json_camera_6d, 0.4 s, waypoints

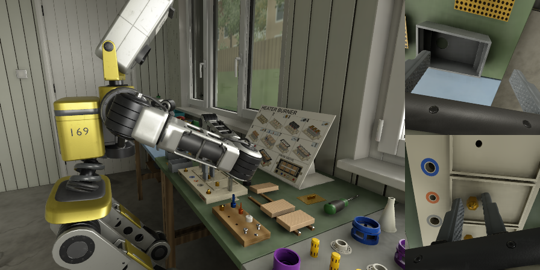R 24 155 910, 0 97 23, 72 -16 67, 26. L -169 59 1197, 1 97 23, -91 10 -40, 110. Base. Camera 398, -1 -97 -23
{"right": {"position": [0.024, 0.155, 0.910], "rotation": [-0.689, -0.167, 0.705, 0.725, -0.163, 0.669], "gripper": 0.026}, "left": {"position": [-0.169, 0.059, 1.197], "rotation": [0.409, 0.210, -0.888, -0.912, 0.100, -0.397], "gripper": 0.110}, "base": [0.000, 0.000, 0.000]}

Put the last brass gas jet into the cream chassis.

{"right": {"position": [0.026, 0.122, 0.885], "rotation": [-0.817, -0.132, 0.561, 0.576, -0.192, 0.794], "gripper": 0.026}, "left": {"position": [-0.169, 0.058, 1.197], "rotation": [0.406, 0.210, -0.889, -0.914, 0.101, -0.393], "gripper": 0.110}, "base": [0.000, 0.000, 0.000]}
